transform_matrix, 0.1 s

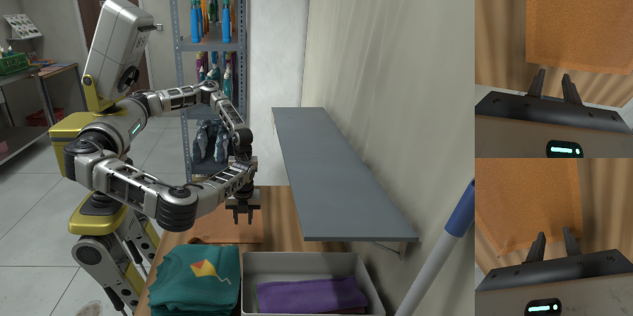R 453 -77 898, 0 17 -99, 100 0 0, 34. L 450 147 898, -1 0 -100, -100 0 1, 34. Base. Camera 462 -931 1559, -3 89 -45, 100 3 -1
right matrix: 0.002 1.000 0.005 0.453 0.986 -0.003 0.168 -0.077 0.168 0.004 -0.986 0.898; gripper: 0.034
left matrix: 0.005 -1.000 -0.006 0.450 -1.000 -0.005 0.000 0.147 0.000 0.006 -1.000 0.898; gripper: 0.034
base: 0.000 0.000 0.000

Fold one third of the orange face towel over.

right matrix: -0.001 1.000 0.007 0.454 0.985 0.000 0.171 -0.077 0.171 0.007 -0.985 0.898
left matrix: 0.005 -1.000 -0.003 0.451 -1.000 -0.005 0.001 0.148 -0.001 0.003 -1.000 0.897
